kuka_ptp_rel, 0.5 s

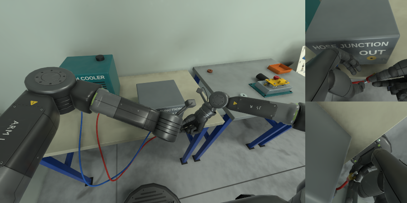R joints 74 68 -94 110 -69 58 -69, 355 -182 55, -16 94 -31, 2 -31 -95, 5, tips 16 36 124, 24 59 126, 6 53 123, -10 43 56, -22 42 51. L joints 93 -1 -105 112 -129 84 -28, 352 -139 90, 2 -43 -90, -91 -38 16, 23, tips 15 -28 125, 24 -66 125, 6 -66 125, -10 -40 66, -21 -39 59. Torso joints 329. Base. Head -9 46. Camera 80 -15 561, 68 -10 -73, -15 -99 0

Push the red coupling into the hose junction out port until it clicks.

R: PTP_REL {A1 -0.33, A2 -0.19, A3 -0.17, A4 -0.28, A5 -0.10, A6 -0.29, A7 -0.23}
R: GRIP(0.0)
L: PTP_REL {A1 -10.89, A2 -1.03, A3 2.10, A4 -4.48, A5 -8.94, A6 3.58, A7 -3.94}
L: GRIP(22.3)
SET_torso({t1 2.8})
